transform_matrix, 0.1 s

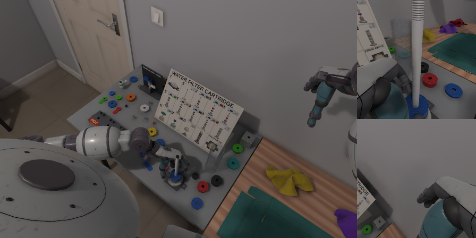R 616 -438 566, 0 0 -100, 100 0 0, 119, tips 21 -14 152, 30 130 154, 6 130 155. L 467 -73 63, -40 -34 -85, -64 77 0, 28, tips 24 -25 135, 24 -92 138, 9 -55 78. Base. Camera 69 -169 1063, 57 15 -81, 31 -95 4
right matrix: 0.000 1.000 0.003 0.616 1.000 0.000 -0.004 -0.438 -0.004 0.003 -1.000 0.566; gripper: 0.119; thumb: 0.021 -0.014 0.152; index: 0.030 0.130 0.154; middle: 0.006 0.130 0.155
left matrix: -0.655 -0.639 -0.405 0.467 -0.541 0.770 -0.340 -0.073 0.528 -0.003 -0.849 0.063; gripper: 0.028; thumb: 0.024 -0.025 0.135; index: 0.024 -0.092 0.138; middle: 0.009 -0.055 0.078
base: 0.000 0.000 0.000

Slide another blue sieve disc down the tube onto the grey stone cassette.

right matrix: 0.000 1.000 0.002 0.616 1.000 0.000 -0.004 -0.438 -0.004 0.002 -1.000 0.566
left matrix: -0.654 -0.640 -0.404 0.467 -0.542 0.769 -0.340 -0.073 0.527 -0.003 -0.850 0.056; gripper: 0.025; thumb: 0.024 -0.027 0.135; index: 0.024 -0.090 0.137; middle: 0.009 -0.055 0.079
